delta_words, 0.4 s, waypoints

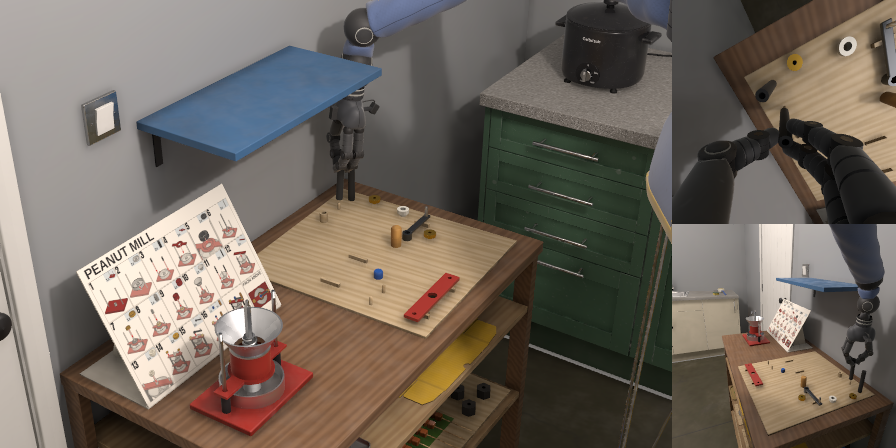R -2 1188 2321, -15 99 -5, 46 2 -89, 4, tips 0 -16 177, 15 12 179, -15 9 177. Base. Camera 2129, -1 51 86, 100 1 0

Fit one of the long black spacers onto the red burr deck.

R right 76 up 28 near 40 tipaway 8 ccw 9 tipleft 5 close 4t500505498i500493497m500498499 B500500500
